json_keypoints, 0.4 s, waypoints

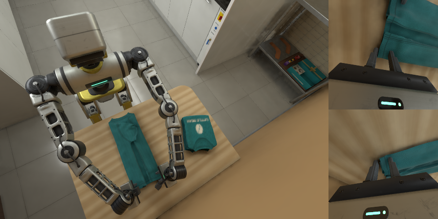R 593 -41 818, -8 31 -95, -100 2 9, 28. L 596 95 820, -9 -31 -95, -100 2 9, 30. Base. Camera 574 3 1768, -31 29 -91, 46 88 12
{"right": {"points": [602.5, -77.3, 932.1, 617.0, -41.3, 816.0, 568.8, -40.1, 820.5]}, "left": {"points": [606.4, 132.0, 933.3, 570.6, 95.4, 821.9, 620.6, 94.2, 817.5]}, "base": [0.0, 0.0, 0.000]}

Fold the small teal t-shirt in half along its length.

{"right": {"points": [601.9, -74.5, 926.1, 616.4, -38.5, 810.0, 568.2, -37.3, 814.5]}, "left": {"points": [605.5, 129.4, 926.7, 569.7, 92.9, 815.3, 619.7, 91.7, 810.9]}}
